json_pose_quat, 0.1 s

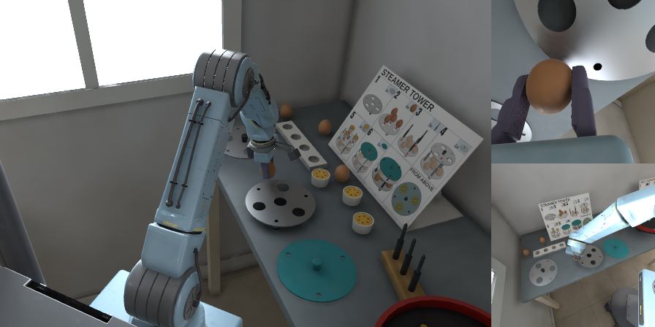R 584 6 65, 2 -15 -99, -99 -12 0, 40. Base. Camera -368 -338 862, 73 31 -60, 41 -91 2
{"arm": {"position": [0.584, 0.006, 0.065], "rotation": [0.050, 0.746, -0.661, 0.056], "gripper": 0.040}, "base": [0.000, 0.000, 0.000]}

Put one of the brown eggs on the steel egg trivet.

{"arm": {"position": [0.579, -0.026, 0.065], "rotation": [0.046, 0.788, -0.611, 0.059], "gripper": 0.036}}
